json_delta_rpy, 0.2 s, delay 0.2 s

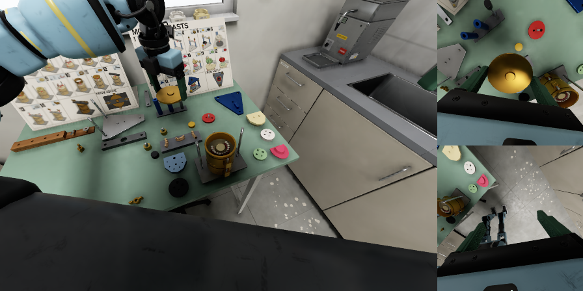R 395 -308 1233, 0 0 -100, 0 -100 0, 110. L 556 221 1064, 1 1 -100, -29 -96 -1, 91. Base. Head 8 54. Camera 170 11 1338, 58 8 -81, 14 -99 0

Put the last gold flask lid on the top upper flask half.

{"left": {"position": {"x": -28.2, "y": -37.5, "z": 6.6}, "rotation": {"roll": 0.0, "pitch": 0.3, "yaw": -0.4}, "grip": 0.74}}
